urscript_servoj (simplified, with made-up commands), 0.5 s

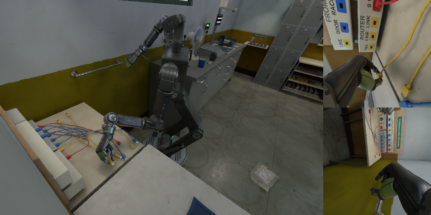R joints -25 134 3 131 -57 -10 109, 445 -218 248, 68 -7 -73, 9 100 -1, 13, tips 15 27 125, 15 67 125, 6 44 74, -10 40 66, -22 39 59. L joints 4 13 31 103 -40 -89 4, 279 590 56, -56 38 -74, -55 -84 -1, 2, tips 15 -34 124, 16 -59 126, 6 -44 68, -10 -40 60, -21 -40 55. Torso joints 427. Base. Camera 11 1014 763, 5 -80 -59, -99 -13 9
right: servoj([-0.4422, 2.3420, 0.0520, 2.2932, -0.9875, -0.1659, 1.9010])
right: rq_move(220)
right: set_thumb([0.015, 0.027, 0.125])
right: set_index([0.015, 0.067, 0.125])
right: set_middle([0.006, 0.044, 0.074])
right: set_ring([-0.010, 0.040, 0.066])
right: set_little([-0.022, 0.039, 0.059])
left: servoj([0.0713, 0.2321, 0.5377, 1.8045, -0.6968, -1.5493, 0.0623])
left: rq_move(249)
left: set_thumb([0.015, -0.034, 0.124])
left: set_index([0.016, -0.059, 0.126])
left: set_middle([0.006, -0.044, 0.068])
left: set_ring([-0.010, -0.040, 0.060])
left: set_little([-0.021, -0.040, 0.055])
set_torso([0.427])
set_base([0.000, 0.000, 0.0000])

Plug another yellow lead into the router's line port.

right: servoj([-0.4453, 2.3429, 0.0533, 2.2918, -0.9875, -0.1669, 1.9009])
right: rq_move(221)
right: set_thumb([0.015, 0.028, 0.124])
right: set_middle([0.006, 0.043, 0.074])
right: set_little([-0.021, 0.039, 0.060])
left: servoj([-0.1130, 0.2559, 0.5573, 2.0476, -0.4212, -1.4297, -0.1700])
left: rq_move(255)
left: set_thumb([0.017, -0.050, 0.119])
left: set_index([0.019, -0.043, 0.120])
left: set_middle([0.006, -0.044, 0.063])
left: set_ring([-0.009, -0.041, 0.057])
left: set_little([-0.021, -0.041, 0.052])
set_base([0.000, 0.000, 0.0003])
